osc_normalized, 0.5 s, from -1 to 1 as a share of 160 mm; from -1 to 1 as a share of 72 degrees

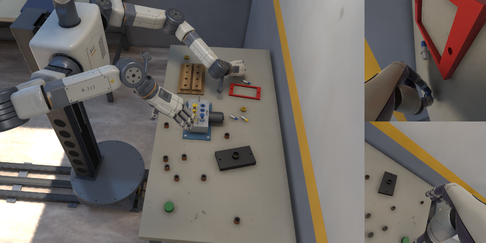R 488 -320 371, 0 0 -100, 100 0 0, 96, tips 15 -12 123, 21 106 124, 4 106 125, -13 107 122, -28 104 102. L 688 348 20, -10 79 -60, -99 -11 2, 0, tips 15 -38 125, 17 -58 126, 6 -43 70, -10 -40 62, -21 -39 56. Base. Camera 628 -946 1144, -11 63 -77, 99 17 0

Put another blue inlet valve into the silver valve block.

[0.000, 0.000, 0.000, 0.000, 0.000, 0.000, -1.00, 0.000, 0.000, 0.000, 0.000, 0.000, 0.000, 0.000, 0.000, 0.000, 0.000, 0.000, 0.000, 0.000, 0.000, 0.000, -0.163, -0.484, 0.149, -0.258, 0.053, -0.072, 1.00, -0.001, -0.005, 0.002, 0.003, 0.000, 0.003, 0.001, -0.008, -0.021, -0.005, -0.008, -0.017, -0.003, -0.007, -0.014, 0.000, 0.000, 0.000]
